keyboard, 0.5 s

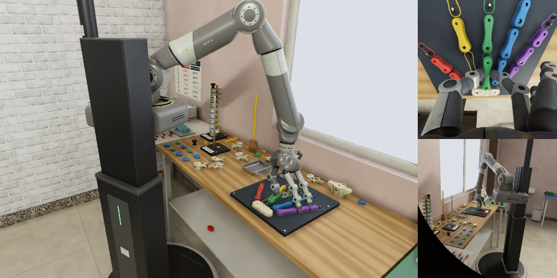R 282 584 899, -6 99 -11, 55 -6 -83, 8, tips 0 -17 176, 30 114 166, 0 15 178, -30 113 165. Base. Camera 644, 0 37 93, 100 0 0

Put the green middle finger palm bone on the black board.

> d1 f5 x8
